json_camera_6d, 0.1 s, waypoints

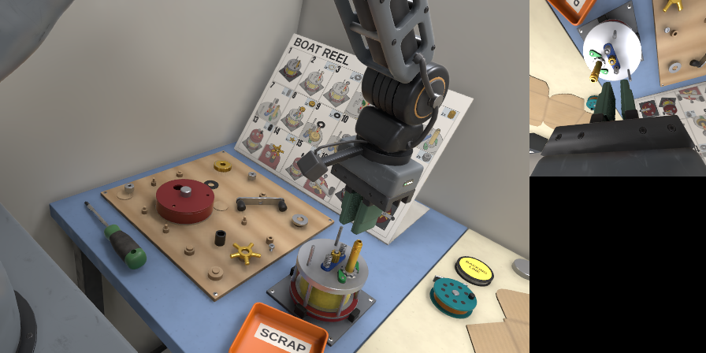R 128 56 564, -15 84 52, -58 -50 64, 12. Base. Camera 455, 15 -84 -52
{"arm": {"position": [0.128, 0.056, 0.564], "rotation": [-0.797, 0.208, -0.568, -0.584, -0.504, 0.636], "gripper": 0.012}, "base": [0.000, 0.000, 0.000]}

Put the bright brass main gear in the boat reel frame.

{"arm": {"position": [0.128, 0.042, 0.557], "rotation": [-0.797, 0.207, -0.568, -0.584, -0.504, 0.636], "gripper": 0.012}, "base": [0.000, 0.000, 0.001]}
